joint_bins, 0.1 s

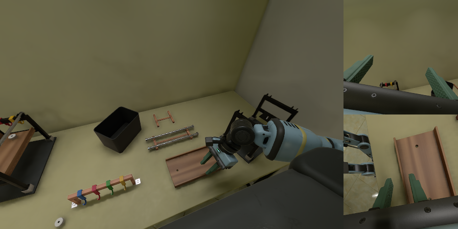R joints 43 67 -46 123 81 -65 133, 346 -246 99, 0 47 -88, 100 -1 -1, 34. L joints 92 111 -34 137 -108 36 27, 405 402 619, 99 -12 -7, -14 -92 -37, 110. Torso joints 457. Base. Head -20 44. Camera 160 -28 637, 68 -25 -70, -34 -94 0

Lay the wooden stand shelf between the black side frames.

127 126 127 128 125 128 129 79 128 128 128 128 128 128 128 255 128 128 128 128 128 128
